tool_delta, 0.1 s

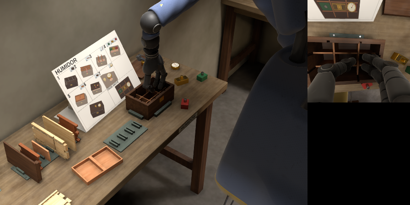R 5 1093 1511, 7 99 10, 62 -12 78, 15, tips 0 -19 176, 15 19 178, -15 18 178. Base. Camera 1175, 0 62 79, 100 0 0

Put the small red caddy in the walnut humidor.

R499498486500500499499t500499499i500500500m500499500 B500500500
